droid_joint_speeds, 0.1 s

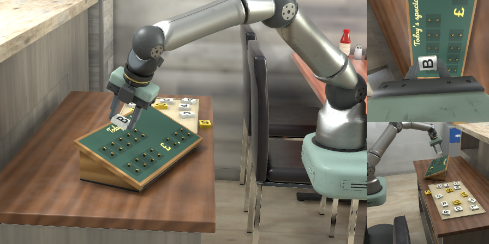R joints -37 44 -6 62 -21 69 149, 644 298 149, 30 -29 -91, -89 26 -38, 44. Torso joints 371. Camera 459 1719 590, 2 -95 -30, -100 -4 3

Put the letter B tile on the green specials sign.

[-0.16, 0.55, -0.06, -0.77, 0.04, 0.29, 0.33, 0.68, 0.000]
